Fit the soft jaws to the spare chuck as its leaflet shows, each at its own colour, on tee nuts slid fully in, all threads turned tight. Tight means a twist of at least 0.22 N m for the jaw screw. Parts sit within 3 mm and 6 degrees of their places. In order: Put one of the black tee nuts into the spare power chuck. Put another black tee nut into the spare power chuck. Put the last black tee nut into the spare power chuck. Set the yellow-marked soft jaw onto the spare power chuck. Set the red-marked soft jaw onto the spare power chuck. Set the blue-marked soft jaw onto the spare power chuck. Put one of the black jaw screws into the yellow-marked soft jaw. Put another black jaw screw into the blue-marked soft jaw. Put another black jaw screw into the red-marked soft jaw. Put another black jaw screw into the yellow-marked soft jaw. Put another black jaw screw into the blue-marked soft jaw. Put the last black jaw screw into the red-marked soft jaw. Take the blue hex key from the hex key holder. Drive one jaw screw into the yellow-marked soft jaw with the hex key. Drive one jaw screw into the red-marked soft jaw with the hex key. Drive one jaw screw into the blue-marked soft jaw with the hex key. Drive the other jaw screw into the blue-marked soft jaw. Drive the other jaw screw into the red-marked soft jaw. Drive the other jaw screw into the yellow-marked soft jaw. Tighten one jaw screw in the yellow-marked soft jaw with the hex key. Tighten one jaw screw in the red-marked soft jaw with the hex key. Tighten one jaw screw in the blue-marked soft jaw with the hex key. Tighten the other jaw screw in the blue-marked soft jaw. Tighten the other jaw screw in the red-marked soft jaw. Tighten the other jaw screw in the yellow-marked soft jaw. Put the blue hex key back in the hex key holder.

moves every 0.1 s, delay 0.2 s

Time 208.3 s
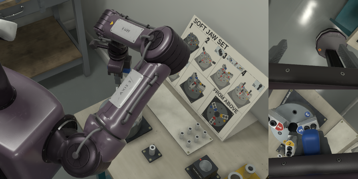C551 R492734451500600500511500599020e522635387 L409694506500600500586500449110e361619446

R501499498500443500500e493495502
R501499499500443500500e499501503
R501499499500443500500e501503502
R500499498500443500500e499501501
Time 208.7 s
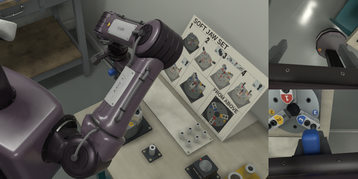C551 R492734451500600500431500572020e518630387 L409694506500600500586500449110e361619446

R500499498501443500500e499500501
R500499498501443500500e499500502
R501499498500443500500e499501503
R501499499500443500500e500503503
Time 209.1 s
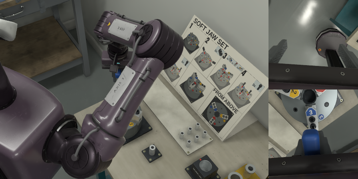C551 R492734451500600500400500492020e518630386 L409694506500600500586500449110e361619446

R501500499500443500500e497501502
R500499499500443500500e498502502
R500499498500443500500e498501503
R500499498500443500500e499501503
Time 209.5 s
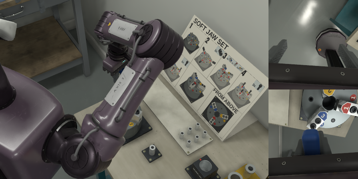C551 R492735451500600500443500418020e518630386 L409694506500600500586500449110e361619446

R500499498500443500500
R501500499500447500500
R500502499500468500500
R500504498500490500500
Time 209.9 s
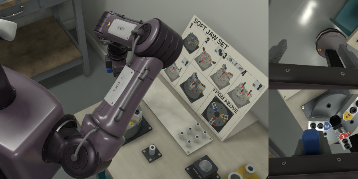C551 R492734451500600500527500404020e517629386 L409694506500600500586500449110e361619446

R501503498
hold
hold
hold
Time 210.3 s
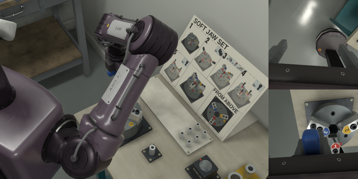C551 R492736451500600500553500415020e515628387 L409694506500600500586500449110e361619446

R500499499501499500500
hold
R500499498500513500500
R500499498500537500500
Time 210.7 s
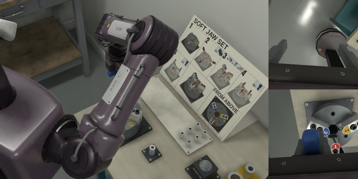C551 R492736451500600500553500415020e515628387 L409694506500600500586500449110e361619446

R500500498500552500500
R500500498500557501500
R500500498500557501500
R500500498500557500500
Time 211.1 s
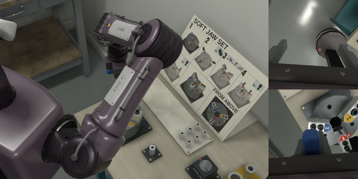C551 R492736451500600500508500400020e518631387 L409694506500600500586500449110e361619446

R500500498500558500500
R500499498500557500500
R500499498500557500500
R500500499500557500500e505512504
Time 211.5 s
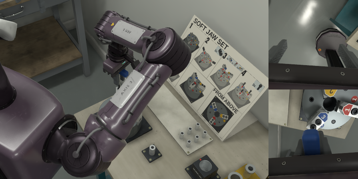C551 R492736451500600500428500431020e524638388 L409694506500600500586500449110e361619446

R500500499500557500500
R499499498500557500500e502506502
R499499498500558500500e500503501
R500499498500557500500e499501501
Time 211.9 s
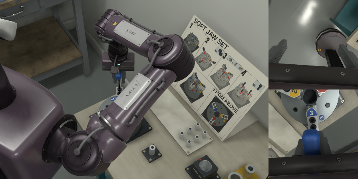C551 R492736451500600500401500512020e527643389 L409694506500600500586500449110e361619446

R500499499500557500500e499501502
R500499499500557500500e499500502
R500499498500558500500e499501502
R500499498500558500500e499500501
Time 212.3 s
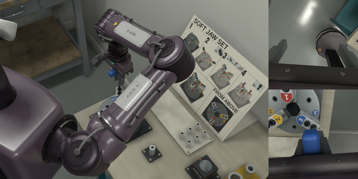C551 R492736451500600500446500584020e527644389 L409694506500600500586500449110e361619446

R500499499500557500500e499502502
R500499499500557500500e498501502
R500499498500557500500e499501501
R500499498500557500500e499500501
